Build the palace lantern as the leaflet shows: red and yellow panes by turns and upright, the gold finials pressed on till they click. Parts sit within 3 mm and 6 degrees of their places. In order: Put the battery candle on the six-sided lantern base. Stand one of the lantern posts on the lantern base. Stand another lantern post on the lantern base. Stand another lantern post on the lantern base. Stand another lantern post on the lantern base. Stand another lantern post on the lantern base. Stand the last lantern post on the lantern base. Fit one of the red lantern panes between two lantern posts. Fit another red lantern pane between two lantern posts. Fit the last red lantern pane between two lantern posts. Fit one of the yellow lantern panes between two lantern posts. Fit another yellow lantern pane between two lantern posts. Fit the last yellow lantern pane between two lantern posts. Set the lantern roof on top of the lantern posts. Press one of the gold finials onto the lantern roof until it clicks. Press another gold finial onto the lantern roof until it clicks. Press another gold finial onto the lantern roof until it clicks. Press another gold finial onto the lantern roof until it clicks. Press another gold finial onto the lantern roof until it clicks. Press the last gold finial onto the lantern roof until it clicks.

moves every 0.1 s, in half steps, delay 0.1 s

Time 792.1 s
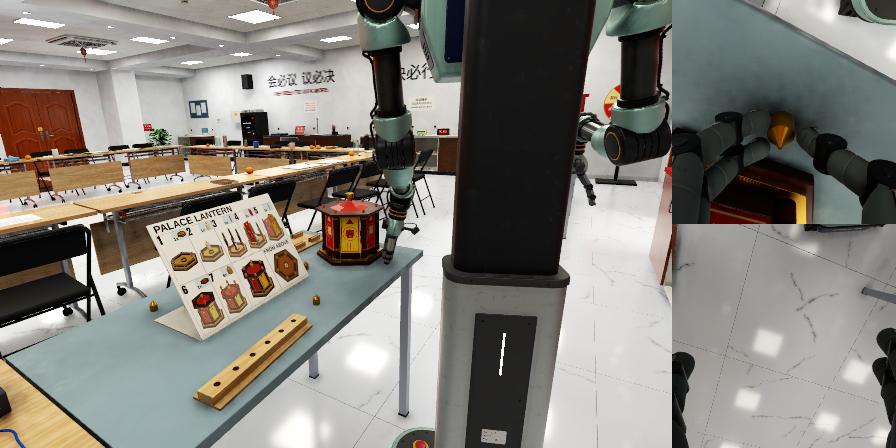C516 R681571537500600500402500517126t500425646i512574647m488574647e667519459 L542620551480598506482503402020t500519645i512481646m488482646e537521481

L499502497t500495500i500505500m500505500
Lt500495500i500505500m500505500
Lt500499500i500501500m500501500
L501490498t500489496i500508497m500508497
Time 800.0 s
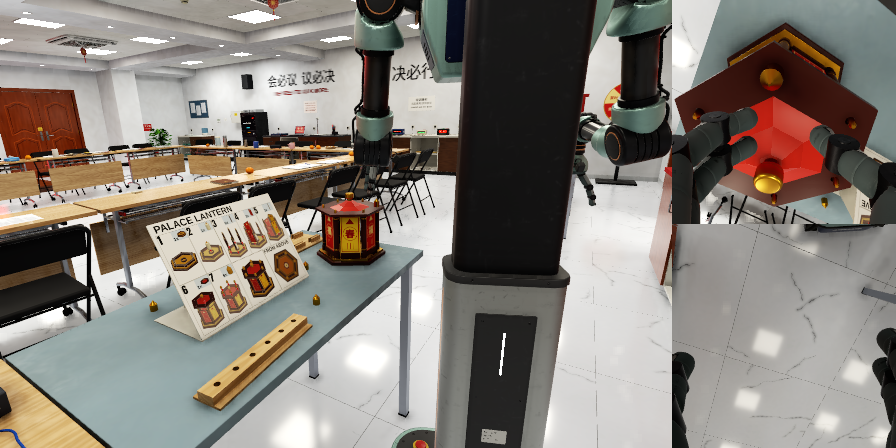C516 R681571537500600500402500517126t500425646i512574647m488574647e667519459 L527562569484599507496506400037t500527645i512473647m488473647e522520488

L405492463500460496500
L411508465499460497500
L415524471497460497500
L418536474498458495500
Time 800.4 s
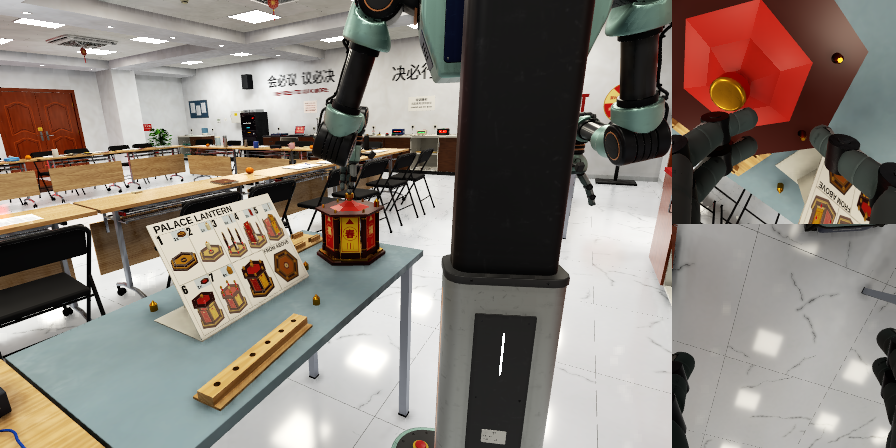C516 R681571537500600500402500517126t500425646i512574647m488574647e667519459 L508560562486599503524506403037t500527645i512473647m488473647e498516484

L420542475498458495500
L424544475498460495500
L428552474500460494500
L438560476502464494500
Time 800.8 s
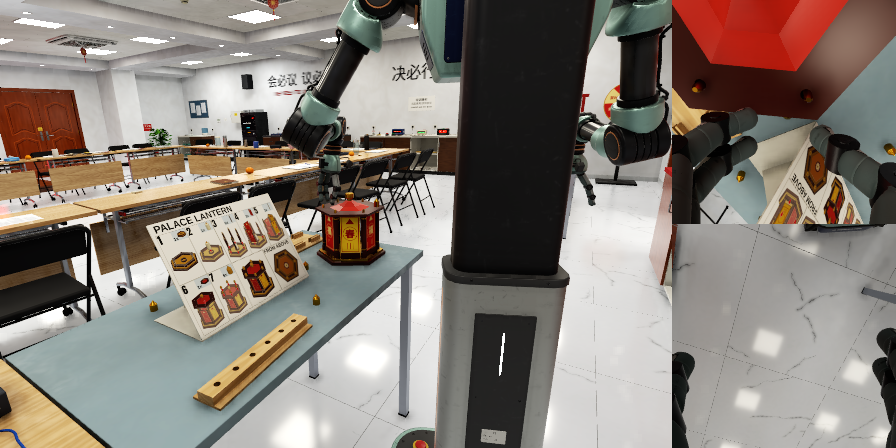C516 R681571537500600500402500517126t500425646i512574647m488574647e667519459 L491569557490599497551503414037t500527645i512473647m488473647e483509480

L444572474503464493500
L447582471505462493500
L450586468507460494500
L455590467507460494500
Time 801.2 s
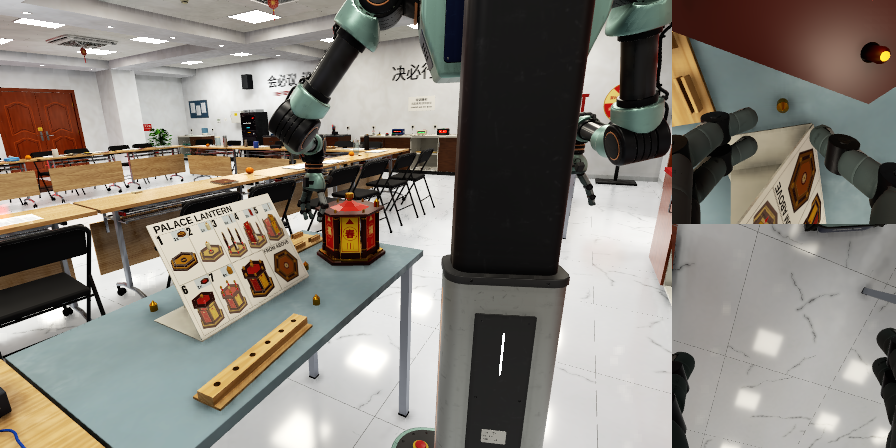C516 R681571537500600500402500517126t500425646i512574647m488574647e667519459 L479583551496600496572501431037t500527645i512473647m488473647e477505476

L467590468507466494500
L480586473507472498500
L495576481506478502500
L502556488503484503500
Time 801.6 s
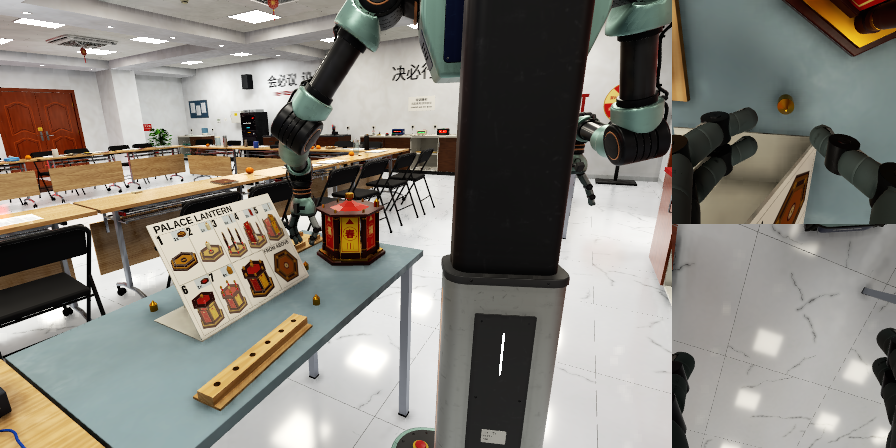C516 R681571537500600500402500517126t500425646i512574647m488574647e667519459 L472602545500600500587500451037t500527645i512473647m488473647e480508474

L505530493
hold
L501498498
hold
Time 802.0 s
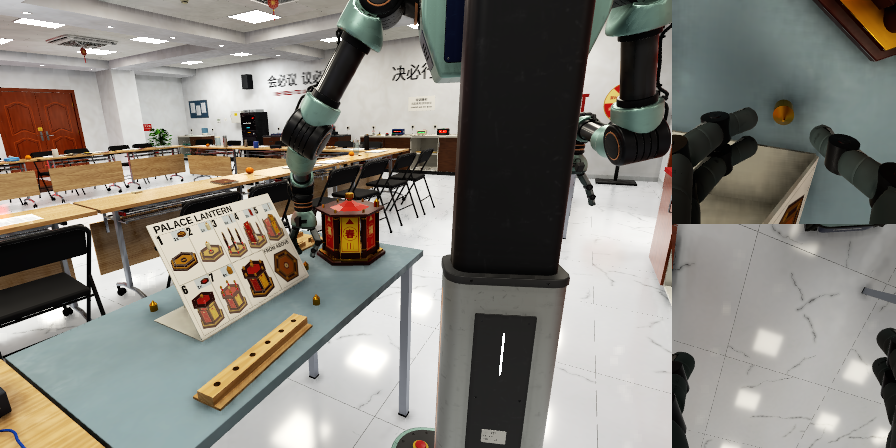C516 R681571537500600500402500517126t500425646i512574647m488574647e667519459 L472610544498600501590502457037t500527645i512473647m488473647e484511476

hold
hold
hold
L503496499
hold
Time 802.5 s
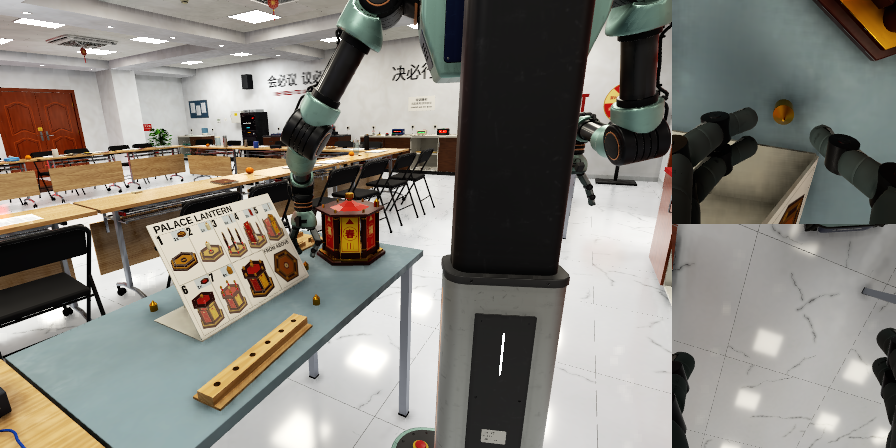C516 R681571537500600500402500517126t500425646i512574647m488574647e667519459 L472610544498600501590502457037t500527645i512473647m488473647e484511476

hold
hold
L500522496499498502500t500495500i500505500m500506500
L500546496
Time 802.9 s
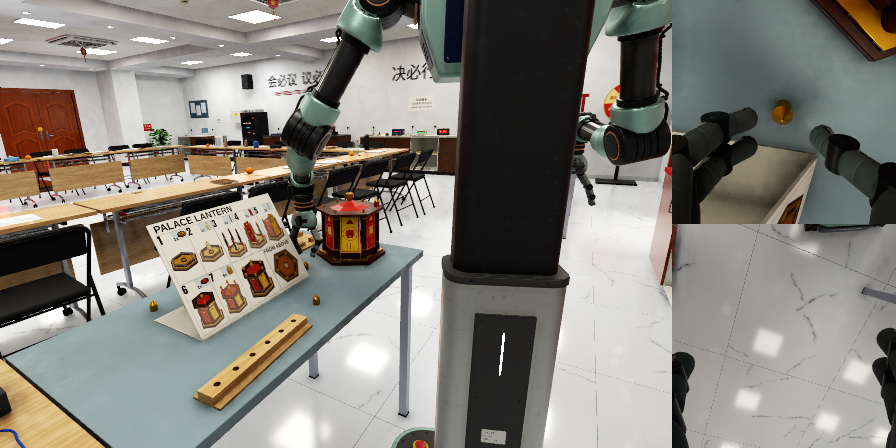C516 R681571537500600500402500517126t500425646i512574647m488574647e667519459 L472610544498600501590502457037t500527645i512473647m488473647e484511476

L501552496t500495500i500505500m500506500
L500538500t500496499i500503499m500504499
L501520498t500485495i500512497m500512496
Lt500495499i500504499m500505499
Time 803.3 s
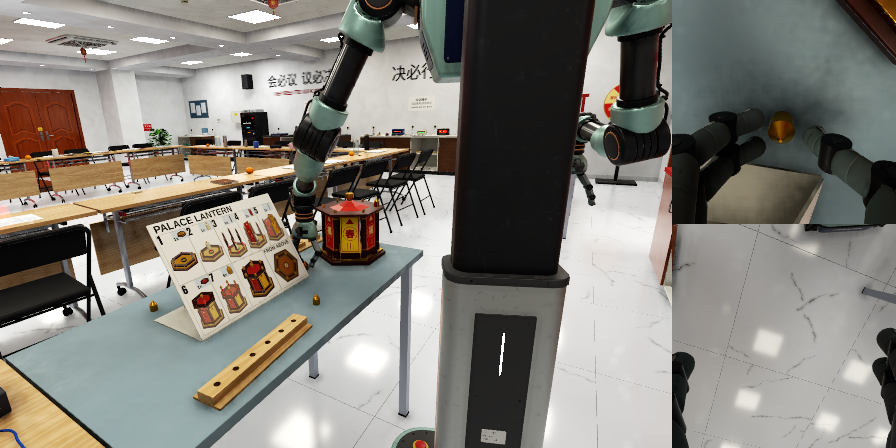C516 R681571537500600500402500517126t500425646i512574647m488574647e667519459 L472619544498600501591502458025t500521645i512479646m488480646e490513481

Lt500488496i500510497m500510497
Lt500507503i500496502m500494502
Lt500509503i500495502m500493502
Lt500510503i500493502m500492502
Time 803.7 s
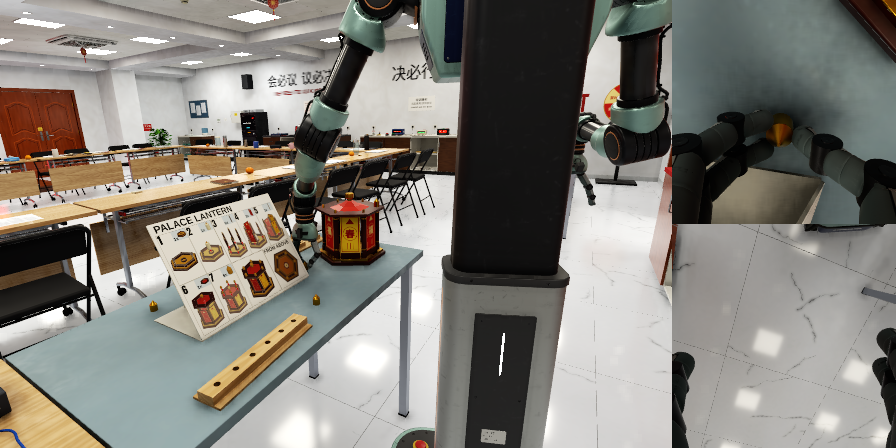C516 R681571537500600500402500517126t500425646i512574647m488574647e667519459 L472620544498600501591503458015t500516644i512483646m488484646e491513482

L500498500t500504501i500497501m500497501
L497498501t500500499
Lt500498500i500501500m500501500
Lt500499500
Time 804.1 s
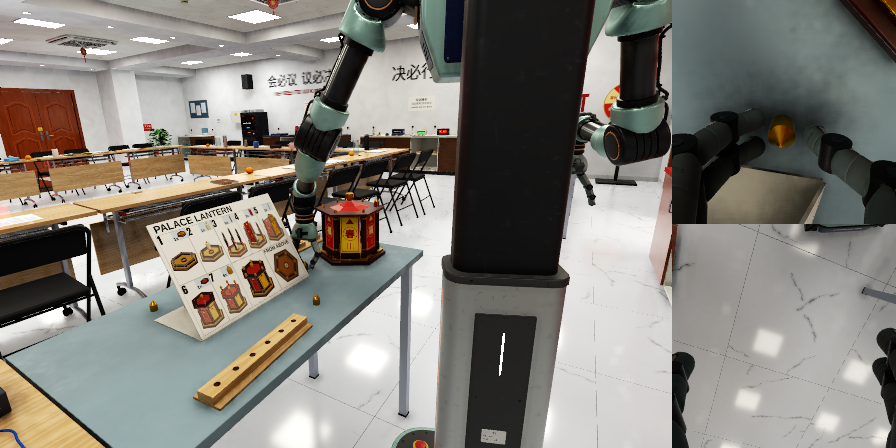C516 R681571537500600500402500517126t500425646i512574647m488574647e667519459 L472620544497600501591503458026t500522645i512479647m488479647e491513482

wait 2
L503500497t500494500i500506500m500506500
hold
Lt500494500i500506500m500506500
Lt500497499i500503499m500503499
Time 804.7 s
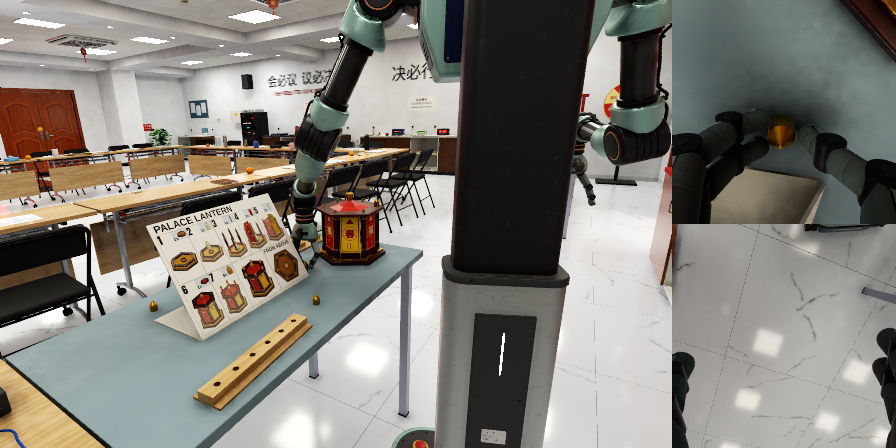C516 R681571537500600500402500517126t500425646i512574647m488574647e667519459 L472620544498600501591503458020t500519646i512482647m488482647e491513483

Lt500488495i500509496m500510496
L501496498t500482492i500514494m500514494
L498484499t500484493i500512495
L497466503t500483492i500513495m500514494
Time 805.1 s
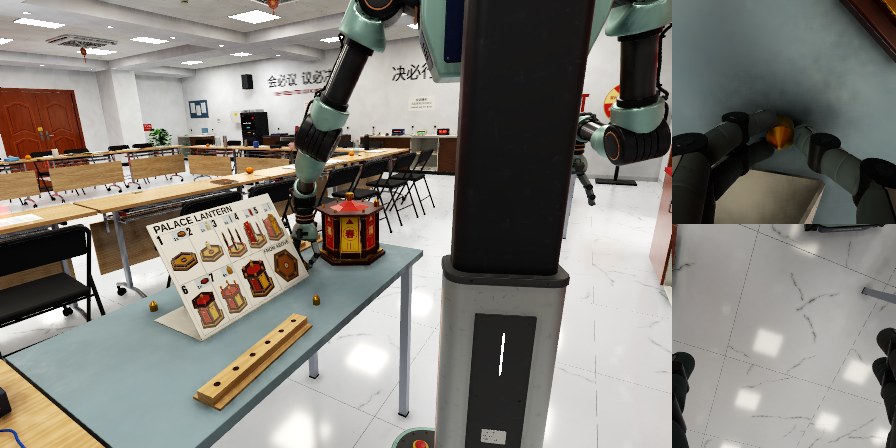C516 R681571537500600500402500517126t500425646i512574647m488574647e667519459 L473620544498600501591503458010t500514645i512487646m488486646e491513482

L489440513501498498500t500484492
L482418525499498497500m500513495
L482404536497498497500m500514494
L488396547t500481491i500515494m500516494
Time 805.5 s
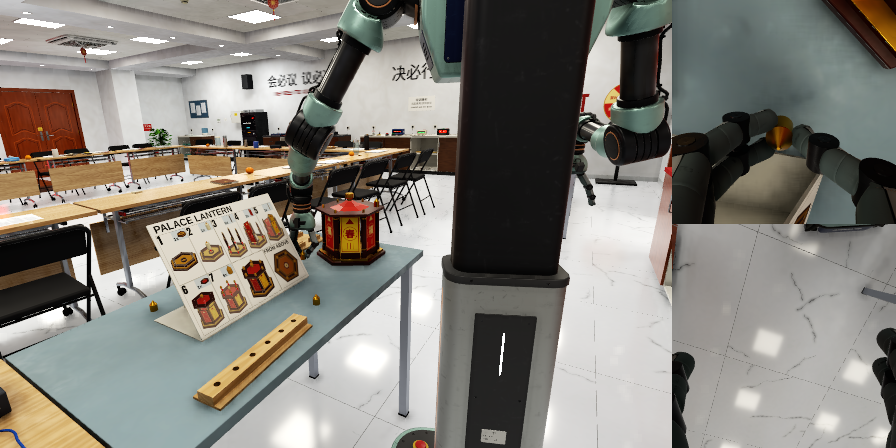C516 R681571537500600500402500517126t500425646i512574647m488574647e667519459 L470609547498600501591502459009t500513645i512487646m488486646e485510479

L499396551496502500500t500479489i500517493m500518492
L511394556497502503500
L519398555496502505500
L528400556498504506500i500516493
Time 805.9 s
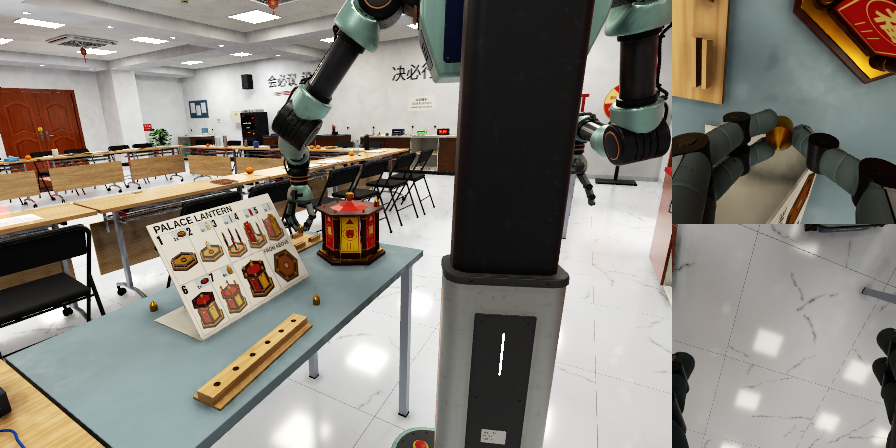C516 R681571537500600500402500517126t500425646i512574647m488574647e667519459 L469589557498600498591501458009t500513644i512488646m488487646e478505483

L540414556
L554426560501502503500
L572444562503500503500t500480490m500517493
L587460564506500502500
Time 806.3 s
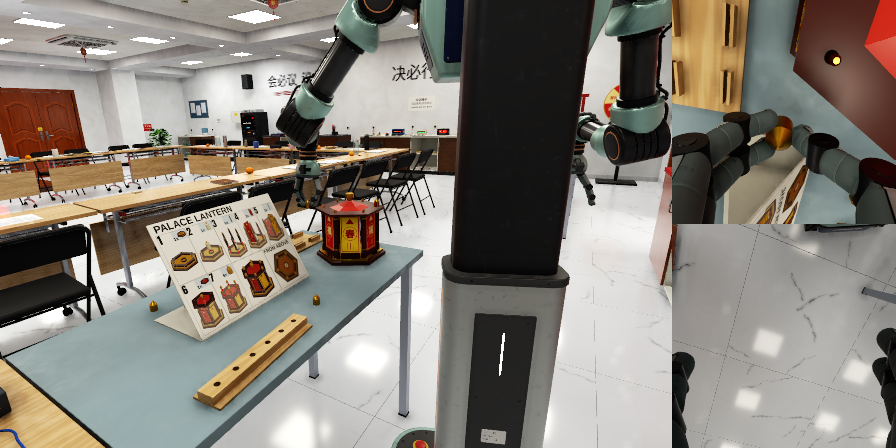C516 R681571537500600500402500517126t500425646i512574647m488574647e667519459 L477571569495600498590503456008t500513644i512488646m488487646e481504491

L596472563504498500500
L597478559504498500500
L602486553504498501500
L606494543504500501500
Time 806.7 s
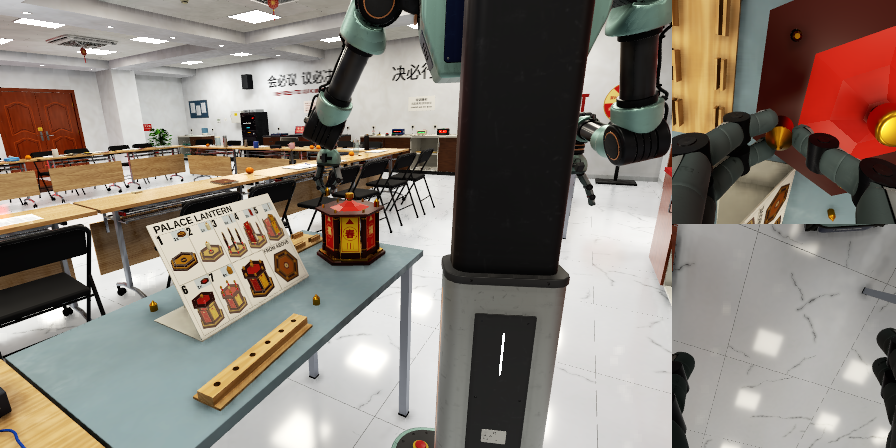C516 R681571537500600500402500517126t500425646i512574647m488574647e667519459 L495564583495600501590505457009t500513644i512488646m488487646e496508503

L610502536504500501500
L605508528504500501500
L587510519
L560508511502500501500
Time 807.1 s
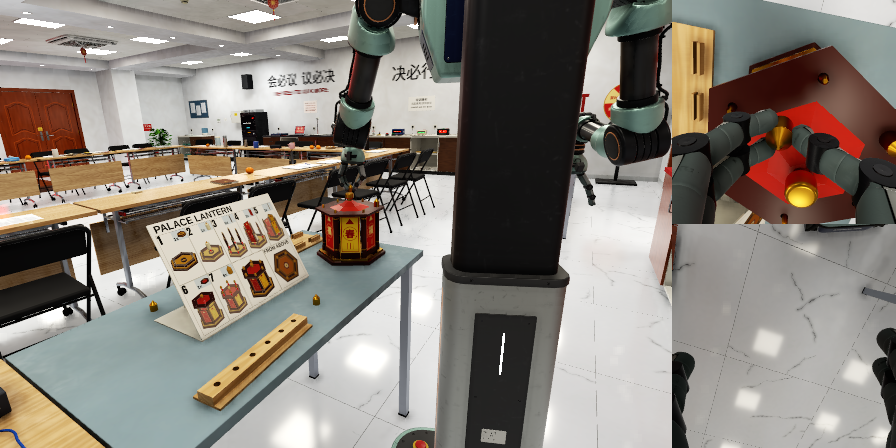C516 R681571537500600500402500517126t500425646i512574647m488574647e667519459 L517565592493600503590507458009t500513644i512488646m488487646e515509510

L530504505
hold
hold
hold
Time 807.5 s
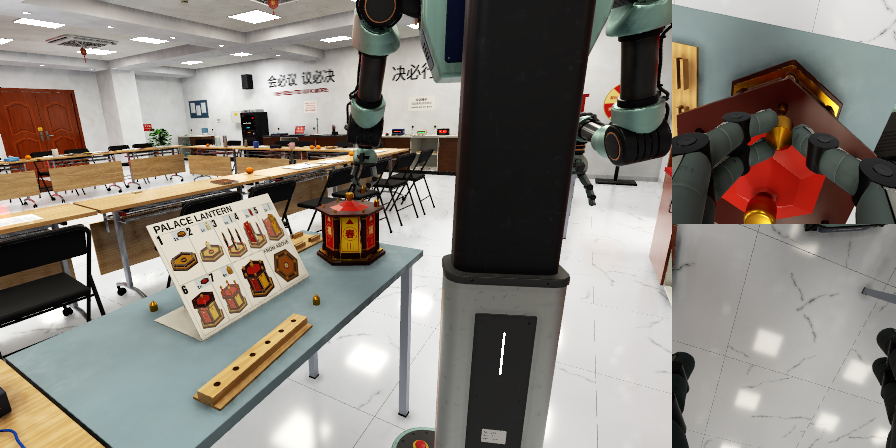C516 R681571537500600500402500517126t500425646i512574647m488574647e667519459 L525566594493600503590508458009t500513644i512488646m488487646e521509512

hold
hold
Lt500481491i500515494
L500498496
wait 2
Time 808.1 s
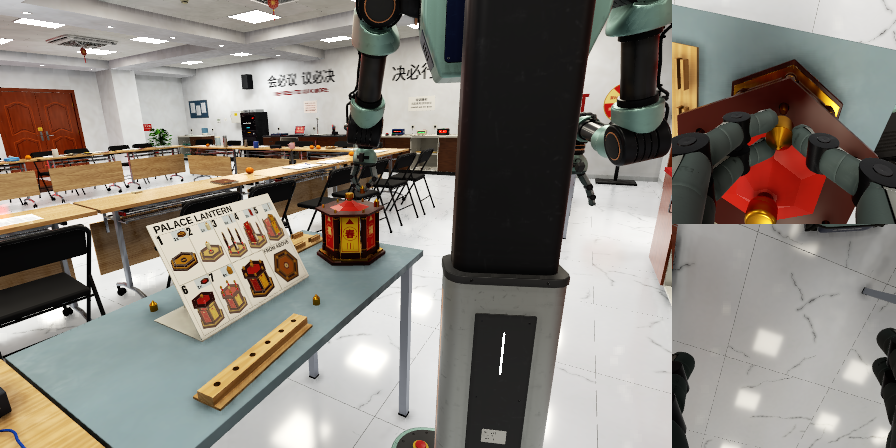C516 R681571537500600500402500517126t500425646i512574647m488574647e667519459 L525566594493600503590508458009t500513644i512488646m488487646e521509512

Lm500516493
Lt500482491
L499500502498500499500i500514494
L500504506496500499500
L499512508497500497500
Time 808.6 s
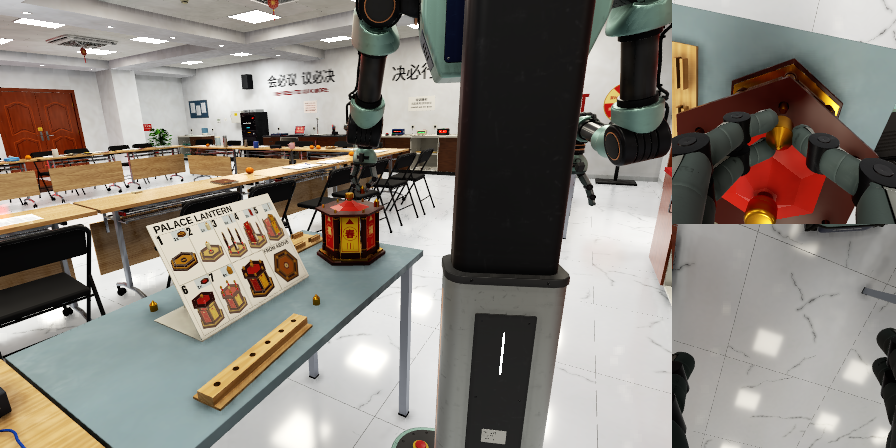C516 R681571537500600500402500517126t500425646i512574647m488574647e667519459 L525566594493600503590507458009t500513645i512488646m488487646e521509512

L500522504
L501524498498500499500
L501518496
L499512497
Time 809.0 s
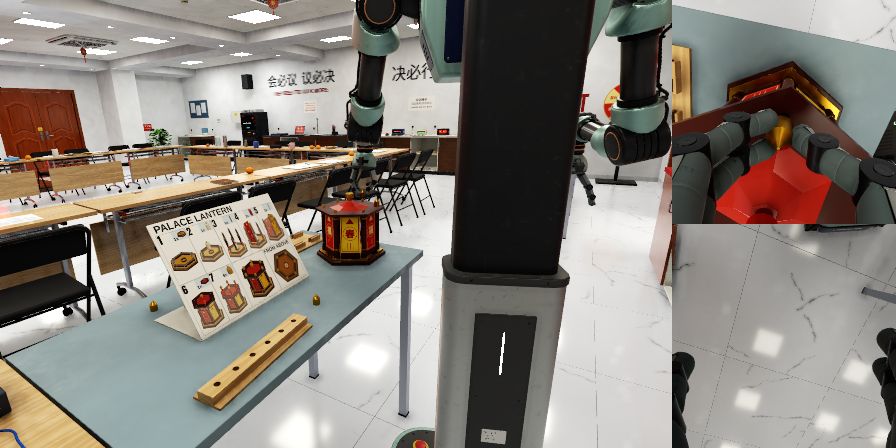C516 R681571537500600500402500517126t500425646i512574647m488574647e667519459 L525570595495600501590505458009t500513645i512488646m488487646e522507515

L499512497
L499508497
hold
hold
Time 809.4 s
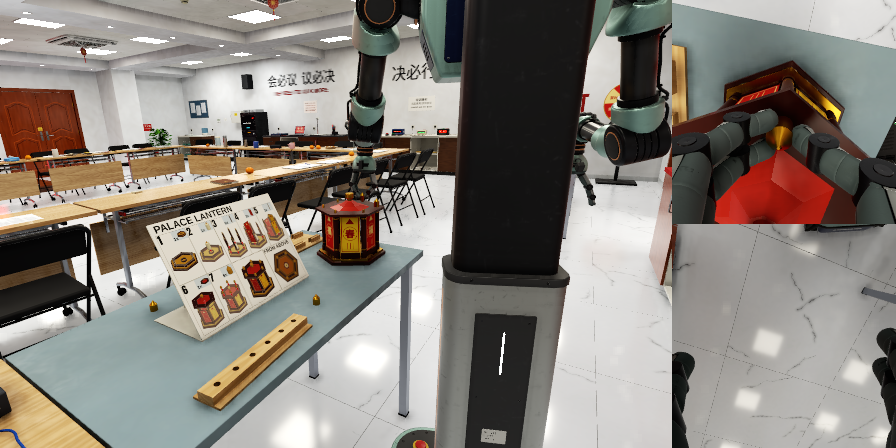C516 R681571537500600500402500517126t500425646i512574647m488574647e667519459 L525573595494600500590505458009t500513645i512488646m488487646e522507515

hold
L500506496t500472483i500523489m500524488
L500516496t500464475i500530483m500531483
L500524496498500499500t500464474m500532482
L498530493496500500500t500464475i500530483
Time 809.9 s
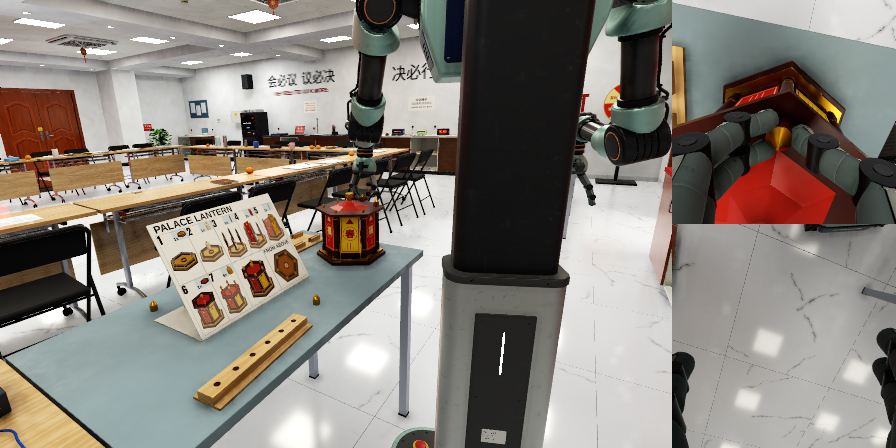C516 R681571537500600500402500517126t500425646i512574647m488574647e667519459 L525574595494600501590505458007t500512644i512488646m488487646e522507515

L498540489
L496548488494500500500t500465475
L496546488
hold
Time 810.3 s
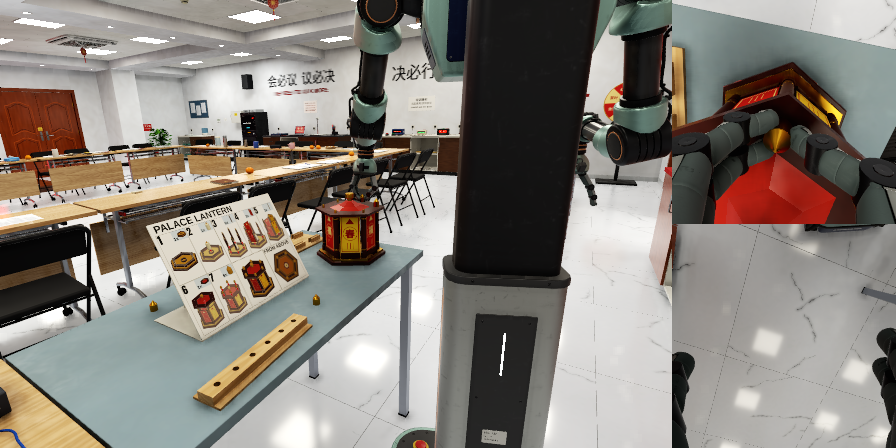C516 R682571536500600500402500517126t500425646i512574647m488574647e667519459 L525575595494600501590506458006t500511643i512488645m488486646e523505517

hold
L494542487
hold
hold
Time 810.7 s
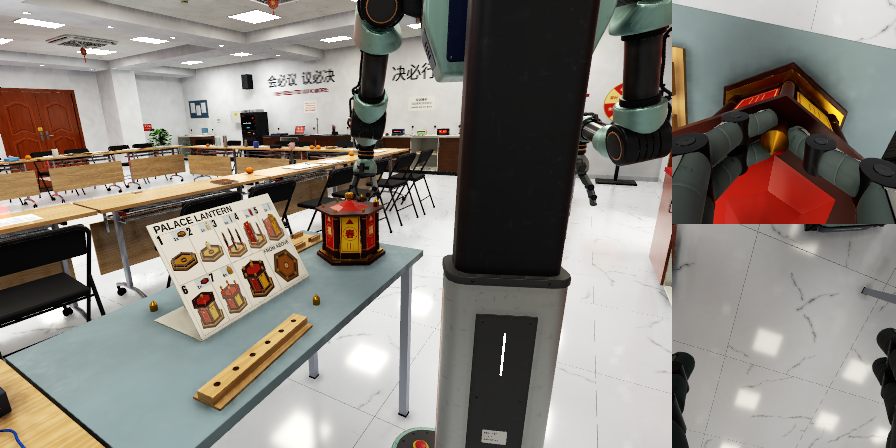C516 R681571536500600500402500517126t500425646i512574647m488574647e666519459 L525576595493600501590507458006t500509641i512487645m488485646e523505517

L496524488495500496500
L497506492497500497500
L495494496499500497500
L497486497
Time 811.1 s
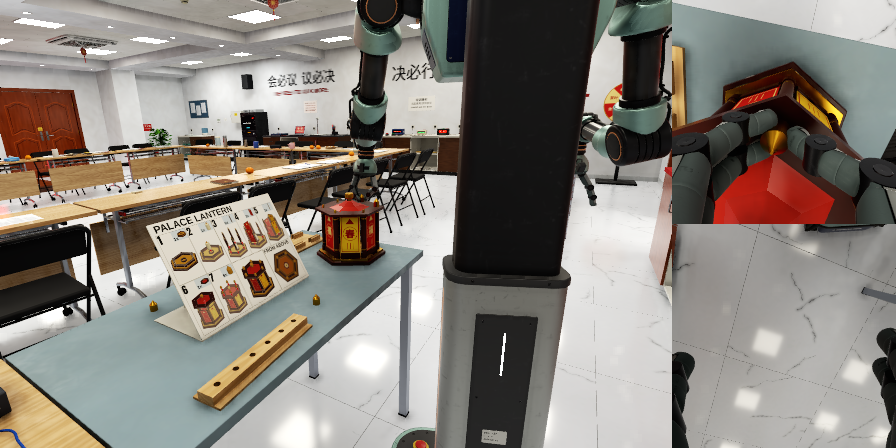C516 R681571537500600500402500517126t500425646i512574647m488574647e666519459 L525575595493600501590506458006t500509641i512487646m488485646e523506516

L498486495501500498500
Lt500471482i500528485m500530484
L500492494t500476487i500524488m500526488
Lt500474485i500526487m500528486
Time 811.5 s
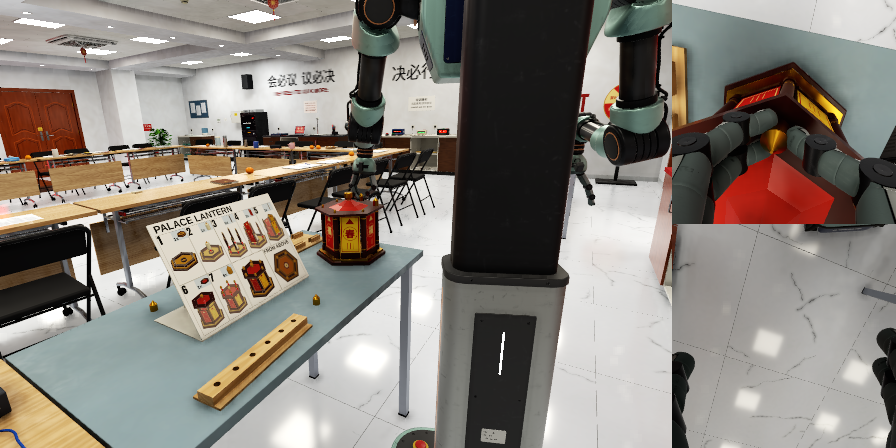C516 R681571537500600500402500517126t500425646i512574647m488574647e667519459 L525574595494600501591506458006t500509642i512487646m488485646e522508515

Lt500470480i500528484m500531483
L500498500t500477487i500521490m500523490
L500502500t500493497i500506498m500507498
L499506497t500501500i500499500m500499500
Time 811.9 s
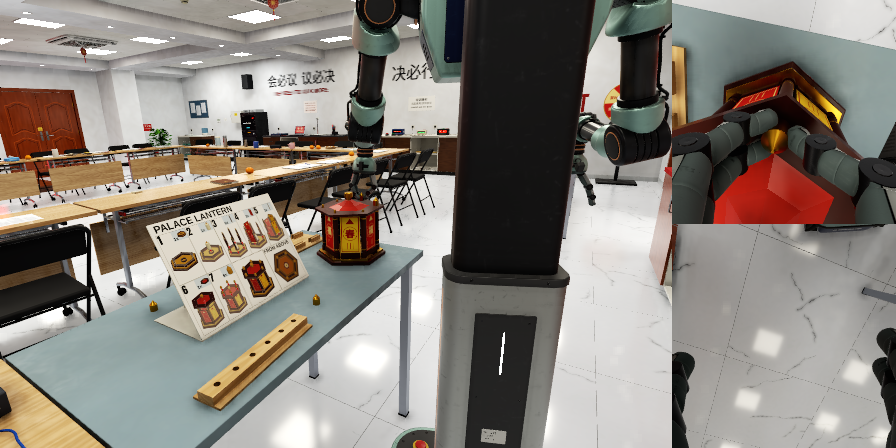C516 R681571537500600500402500517126t500425646i512574647m488574647e667519459 L525574595494600501591506458006t500510642i512487646m488485647e522507515

L500504496t500502500i500498500m500498500
Lt500503500i500497500m500497500
Lt500504500i500495500m500496500
Lt500514502i500486500m500490499
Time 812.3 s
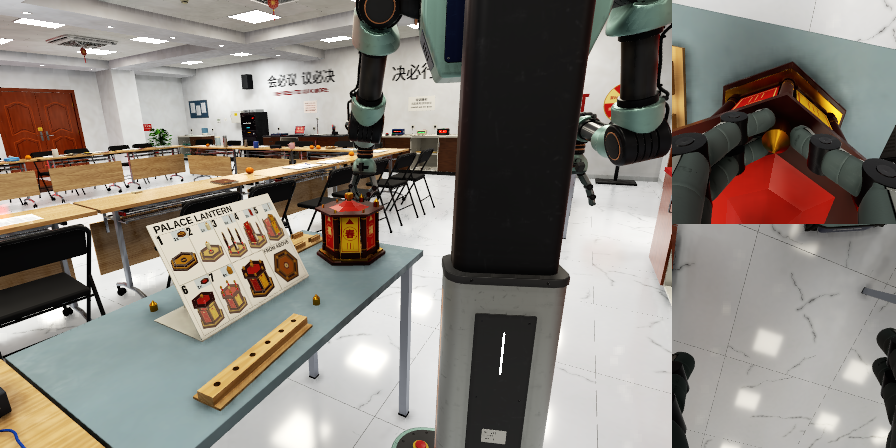C516 R681571537500600500402500517126t500425646i512574647m488574647e667519458 L525575595494600501591506458012t500513643i512485646m488481647e522507515

Lt500516502i500487500
L501494498t500511502i500492500m500494499
L501474498m500498500
L500456496
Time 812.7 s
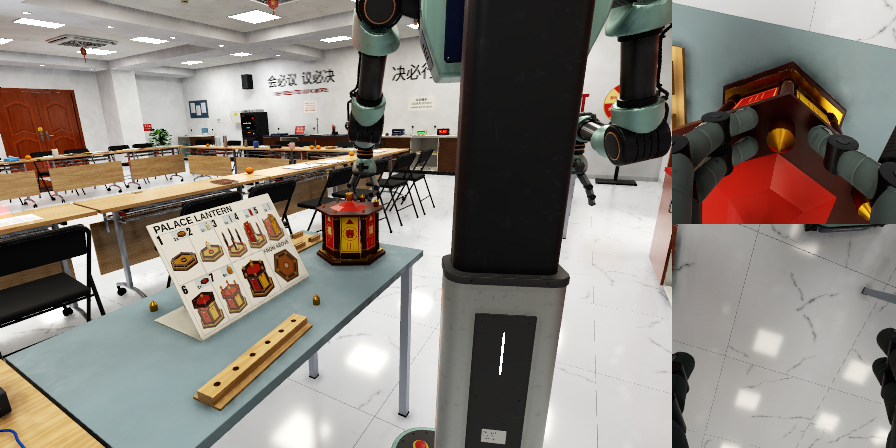C516 R681571537500600500402500517126t500425646i512574647m488574647e667519459 L525575595494600501591506458037t500527645i512473647m488473646e522507515

L500452489
L501460475
L507468449501500498500
L511476423501500496500
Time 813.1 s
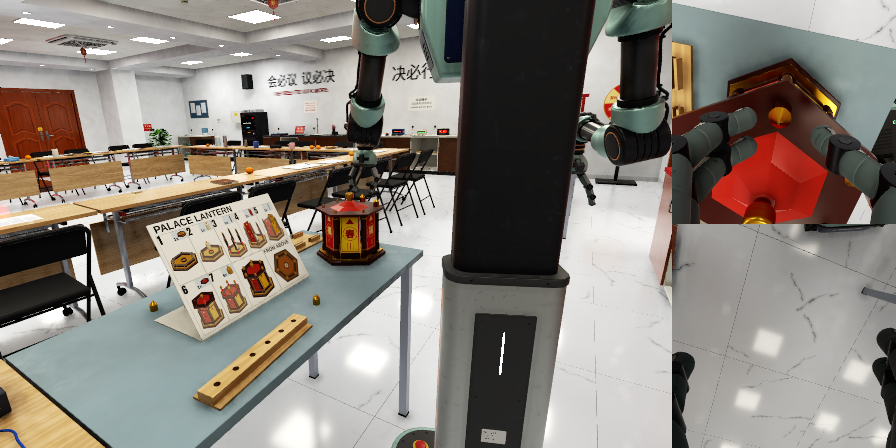C516 R681571537500600500402500517126t500425646i512574647m488574647e667519459 L525567593494600501591506458038t500528645i512473647m488473647e521509512

L511488399500500496500
L503496387
L489506386
L476512385
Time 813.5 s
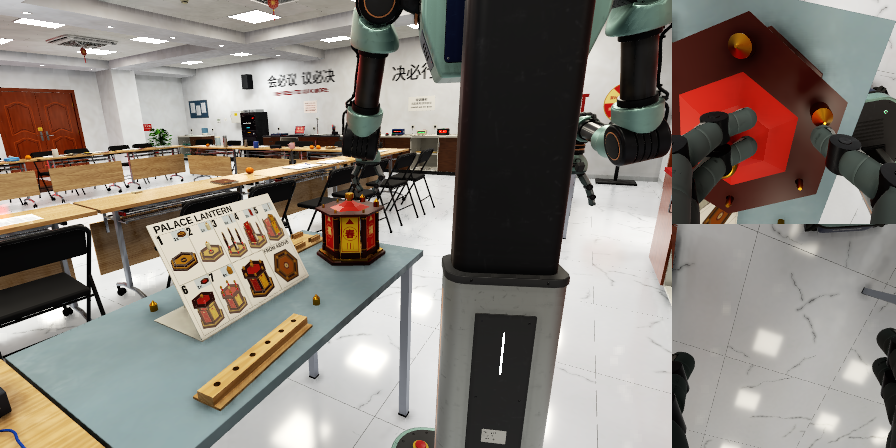C516 R681571537500600500402500517126t500425646i512574647m488574647e667519459 L527564575497600502591504458038t500528645i512473647m488473647e517517496

L466520388500502500500
L462528395499502502500
L459534396
L457538400497500501500
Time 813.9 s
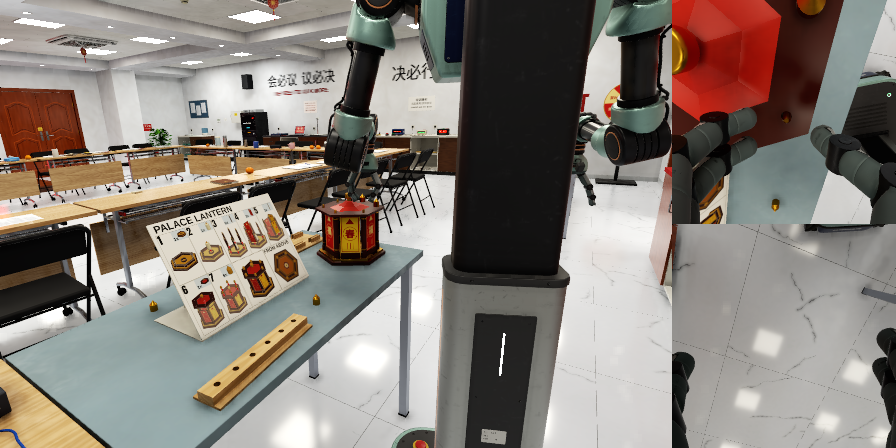C516 R681571537500600500402500517126t500425646i512574647m488574647e667519459 L522568552496600502590505457038t500528645i512473647m488473647e506520474

L458546404497502501500
L458554411497502501500
L455558416
L452562415
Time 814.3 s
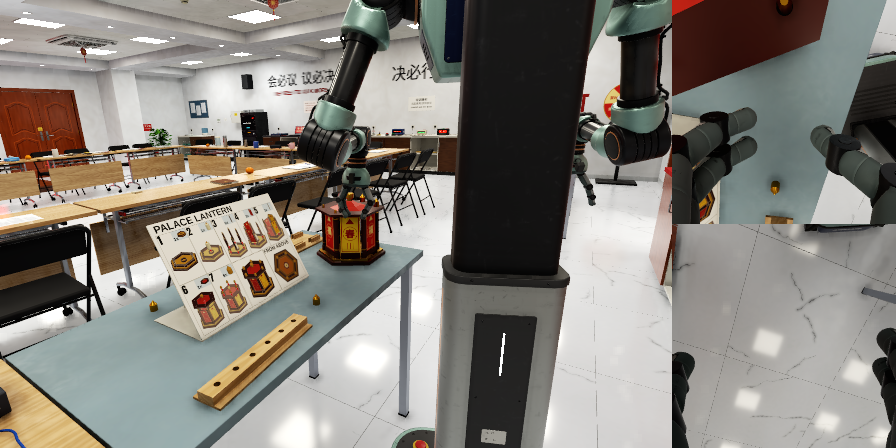C516 R681571537500600500402500517126t500425646i512574647m488574647e667519459 L513577533495600501590505456038t500528645i512473647m488473647e493515456

L451562417498500499500
L450560414
L451558412
L449558411501500498500
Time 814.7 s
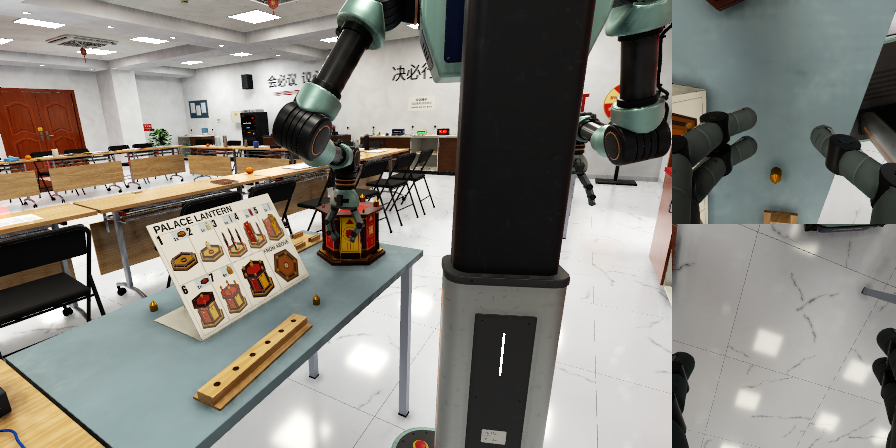C516 R681571537500600500402500517126t500425646i512574647m488574647e667519459 L504590515495600500590504456038t500528645i512473647m488473647e483507443

L449554411
L449550411501500498500
L449548411501498498500
L451544417
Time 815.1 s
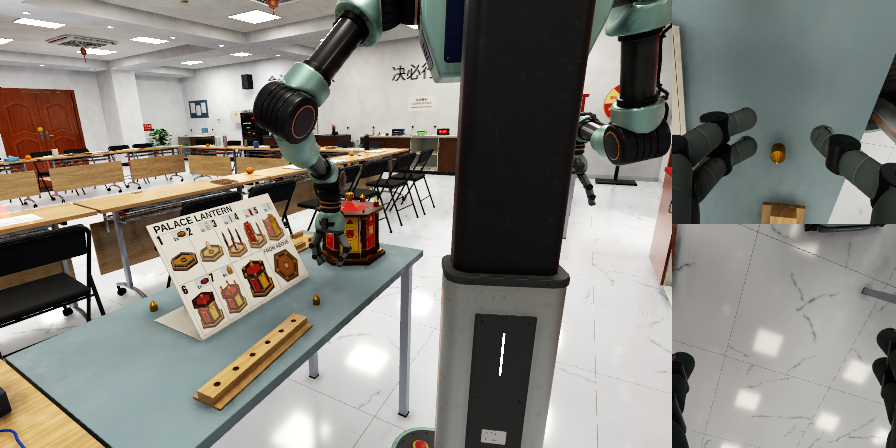C516 R681571537500600500402500517126t500425646i512574647m488574647e667519459 L493602497496600500590503456038t500528645i512473647m488473647e477497434

L459534428503498499500
L472522450
L488510476
hold
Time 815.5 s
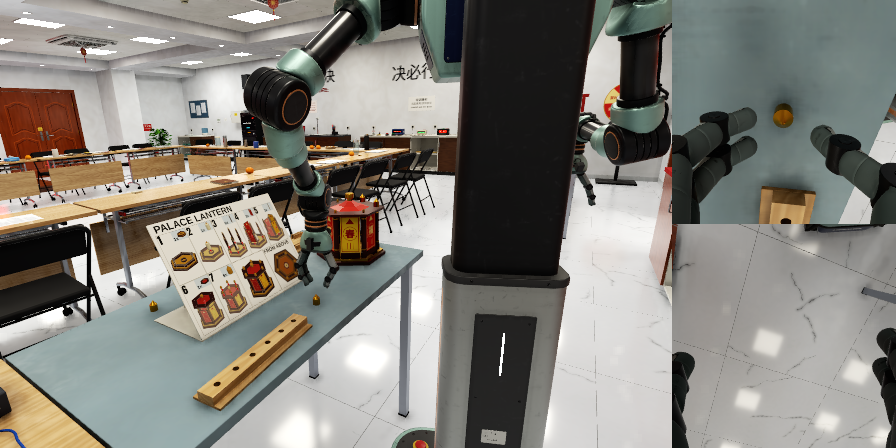C516 R681571537500600500402500517126t500425646i512574647m488574647e667519459 L485609484497600501590503457038t500528645i512473647m488473647e475492429

hold
hold
hold
hold
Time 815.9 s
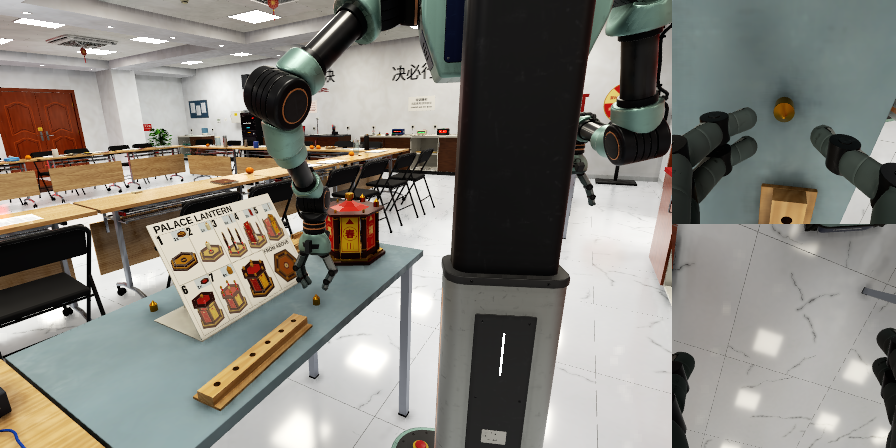C516 R681571537500600500402500517126t500425646i512574647m488574647e667519459 L484610482497600501590503457038t500528645i512473647m488473647e475492429

L502498501
hold
hold
L501504498i500501500m500501500
L501526498500498500500t500495500i500505500m500505500
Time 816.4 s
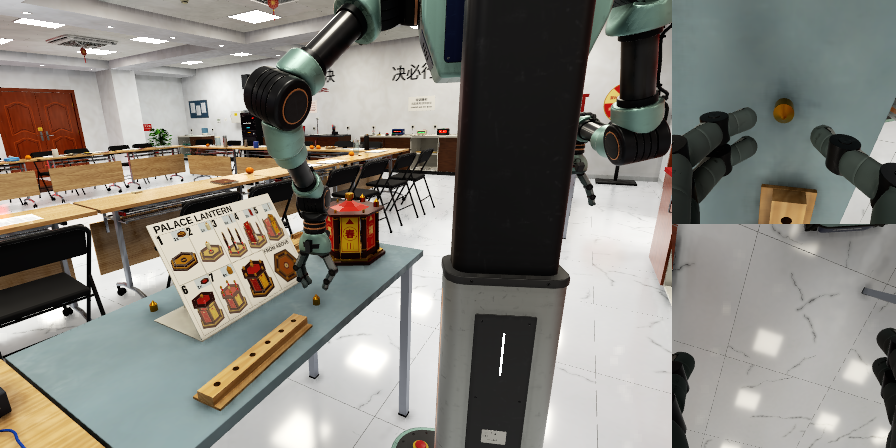C516 R681571537500600500402500517126t500425646i512574647m488574647e667519459 L485609482497600501590503457038t500528645i512473647m488473647e476492429

L501548498
L503550499i500505500m500505500
L501538498t500499500i500501500m500501500
L501520498t500489497i500509498m500509498
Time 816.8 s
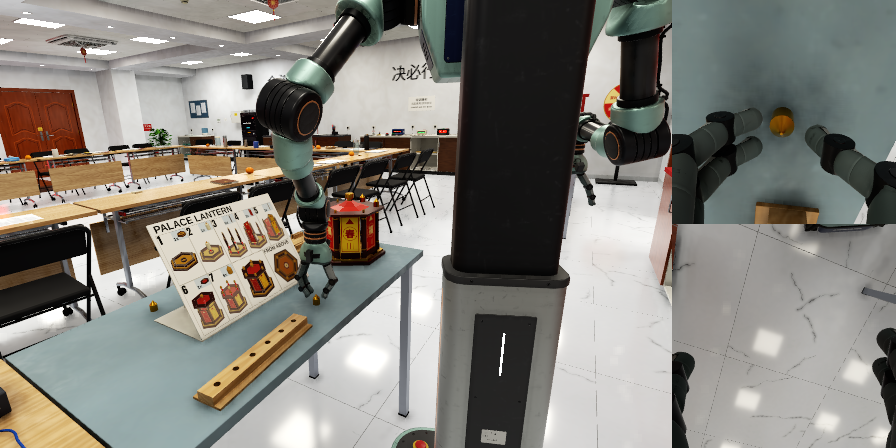C516 R681571537500600500402500517126t500425646i512574647m488574647e667519459 L485617482497600501591503458029t500524645i512477647m488477647e481498430

L500508500t500498500i500502500m500502500
Lt500490497i500508498m500509498
Lt500503502i500498501m500498501
hold
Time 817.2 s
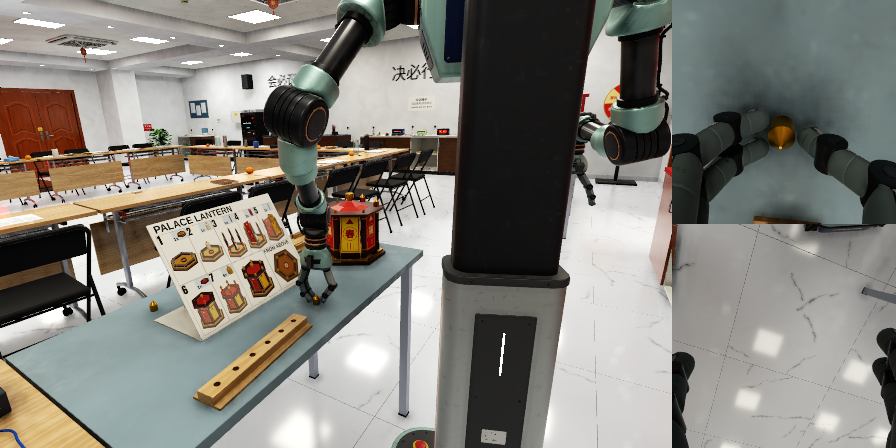C516 R681571537500600500402500517126t500425646i512574647m488574647e667519459 L485620482497600501591503458019t500518644i512482646m488482646e483500431

Lt500505502
L499498497
hold
L499498497
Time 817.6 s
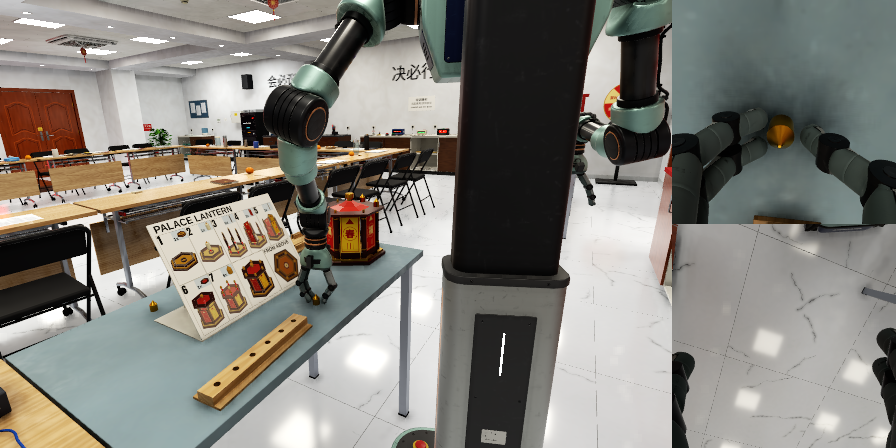C516 R681571537500600500402500517126t500425646i512574647m488574647e667519459 L485620482497600501591503458023t500521646i512480647m488480647e483500431

hold
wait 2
L501500498501500498500t500495500i500505500m500505500
L501502498
Lt500495500i500505500m500505500
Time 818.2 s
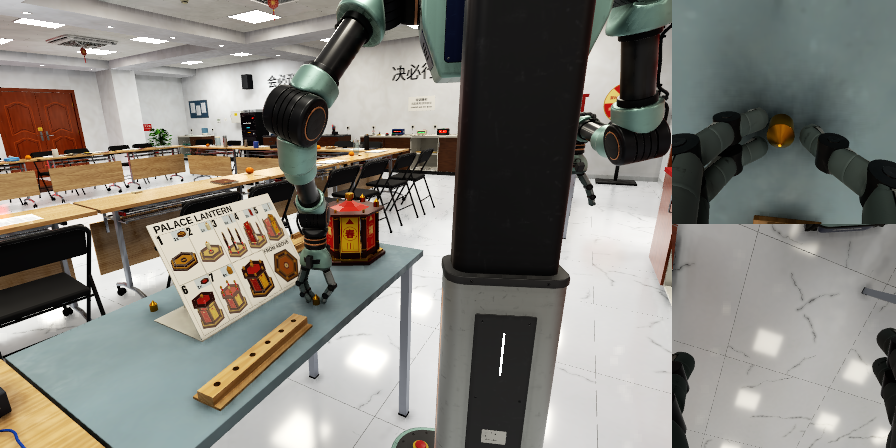C516 R681571537500600500402500517126t500425646i512574647m488574647e667519459 L485620482498600501591502458020t500519646i512482647m488482647e483500431

Lt500499500i500501500m500501500
Lt500491497i500507498m500507498
L500496500t500482492i500514495m500513495
L502484501t500484493i500513495
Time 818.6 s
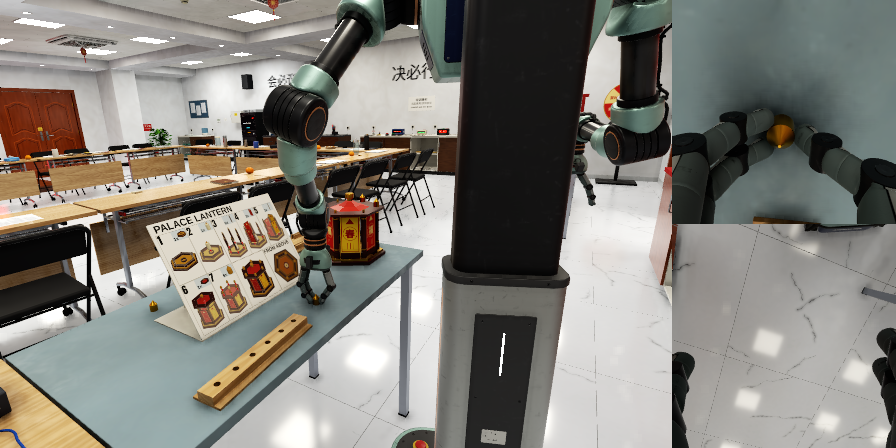C516 R681571537500600500402500517126t500425646i512574647m488574647e667519459 L485620482498600501591502458011t500514645i512485647m488486646e483500431

L504472506500498500500
L515460523499494502500t500486493i500513494m500511495
L528452545499488502500i500513495
L540446567499482502500
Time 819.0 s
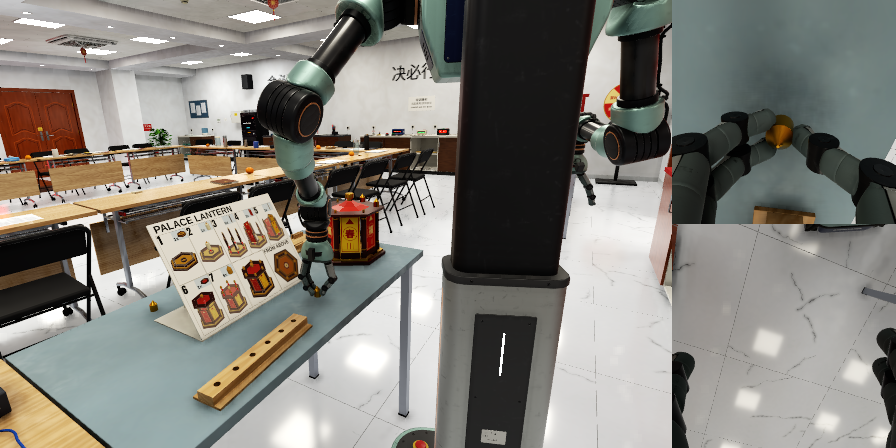C516 R681571537500600500402500517126t500425646i512574647m488574647e667519459 L487614485497600501592503461009t500513645i512486646m488488646e481498431

L548442581499478504500
L552440587499476504500t500484492i500514494m500512495
L551438584499474504500t500483492i500515494m500513495
L550436582499474502500t500482491i500516493
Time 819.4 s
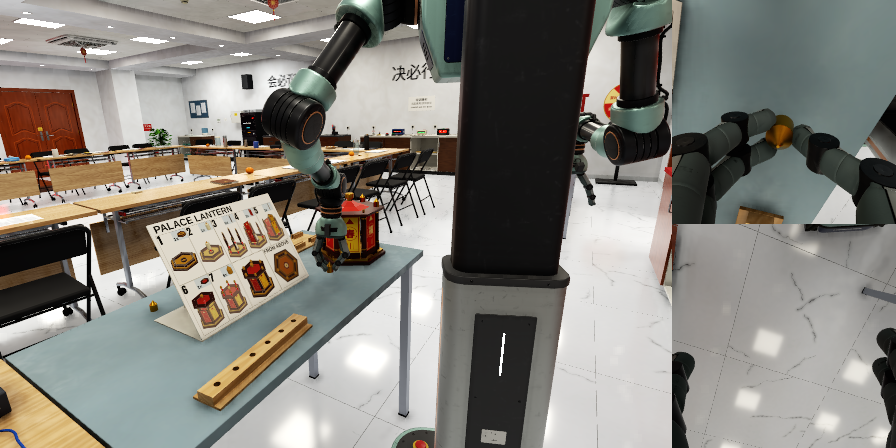C516 R681571537500600500402500517126t500425646i512574647m488574647e667519459 L496603502495600499597505475009t500513644i512486646m488488646e482502435

L550434582501472503500m500514494
L549434579501472503500
L548432576501472503500t500481491
L548430576501472503500
